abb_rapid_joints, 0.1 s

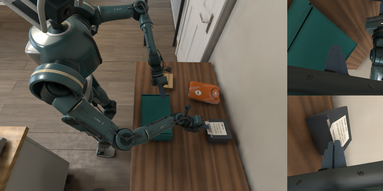R joints 53 27 -71 61 2 -32 -18, 712 -216 94, 87 0 -49, 49 1 87, 1. L joints 88 23 -115 97 69 -26 -67, 479 -50 149, 26 -59 -76, 34 -68 65, 0. Torso joints 479. Base. Camera 356 -583 959, 1 55 -83, 100 0 1
T_ROB_R: MoveAbsJ [52.6,27.1,-71.3,60.5,1.6,-32.1,-18.4], vmax, fine, tool0;
T_ROB_R: g_MoveTo 1.0;
T_ROB_L: MoveAbsJ [88.0,22.7,-114.6,97.5,69.4,-26.1,-66.7], vmax, fine, tool0;
T_ROB_L: g_MoveTo 0.0;
Set_torso [479.2];
Set_base [0.0,0.0,0.0];

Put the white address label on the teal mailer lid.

T_ROB_R: MoveAbsJ [52.8,26.5,-71.3,59.0,1.6,-31.3,-18.4], vmax, fine, tool0;
T_ROB_R: g_MoveTo 0.0;
T_ROB_L: MoveAbsJ [88.0,22.6,-114.7,97.2,69.9,-26.0,-67.1], vmax, fine, tool0;
Set_base [0.1,0.1,0.0];
